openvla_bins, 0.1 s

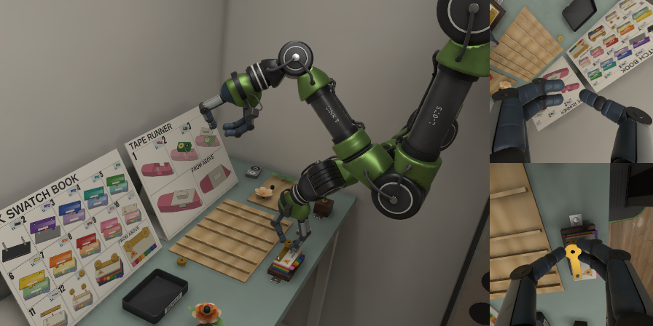R 120 214 1345, -9 89 45, 84 31 -44, 15, tips 0 -16 144, 12 15 146, -12 16 146. L -60 -74 1111, -47 69 54, -86 -20 -48, 20, tips 0 19 129, 12 -18 131, -12 -18 131. Base. Camera 1675, 9 -88 -46

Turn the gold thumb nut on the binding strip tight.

128 128 128 126 153 141 0 128 128 128 128 128 128 128 128 128 128 128 128 128 128 128 40 128 128 128 128 128 128 128 128 128 128 128 128
